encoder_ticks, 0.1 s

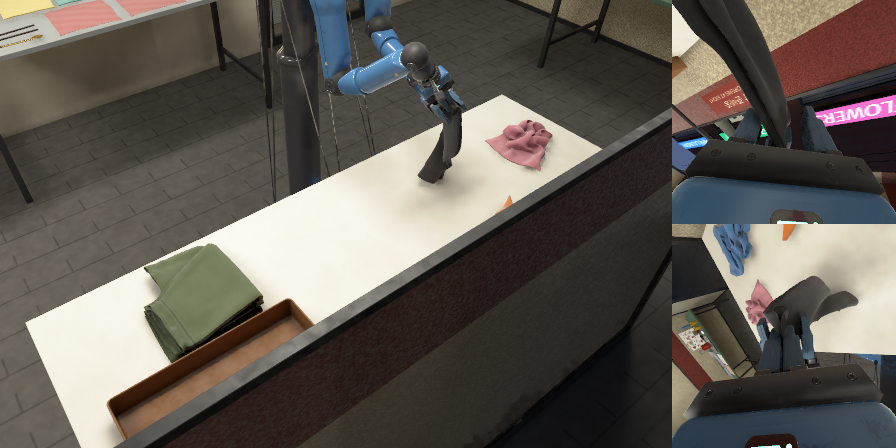R joints 20 2 128 33 -108 -136, 475 -236 322, 43 40 -81, -59 -55 -59, 7. L joints -47 4 86 162 0 162, 493 -226 295, 68 -73 0, 59 55 59, 52. Torso joints 826. Base. Camera 699 -1733 1246, -26 67 -69, 93 36 0
2276,2070,3500,2427,820,498,7,1514,2097,3026,3892,2052,3891,52,826,0,0,2048

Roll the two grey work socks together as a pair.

2276,2070,3501,2427,819,496,0,1514,2105,3018,3899,2054,3883,52,826,0,0,2048
